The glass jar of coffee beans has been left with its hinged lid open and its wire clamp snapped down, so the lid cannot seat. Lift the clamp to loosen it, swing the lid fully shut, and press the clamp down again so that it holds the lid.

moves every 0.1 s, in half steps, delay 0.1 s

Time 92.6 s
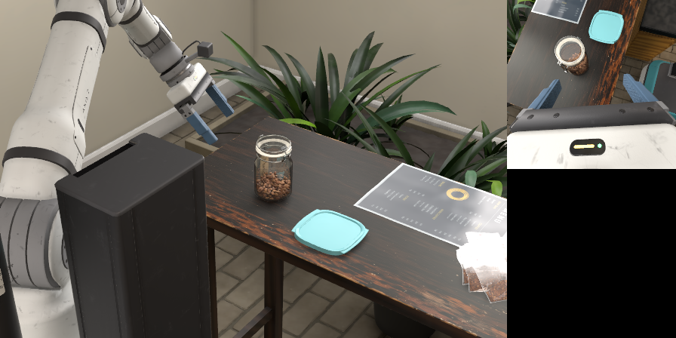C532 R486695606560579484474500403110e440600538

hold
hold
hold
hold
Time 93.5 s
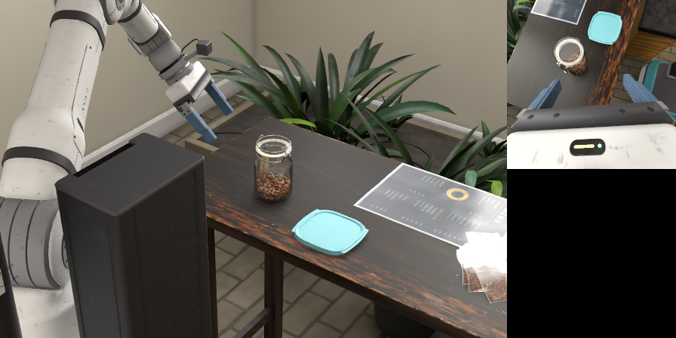C532 R486695606560579484474500403110e440599538

done
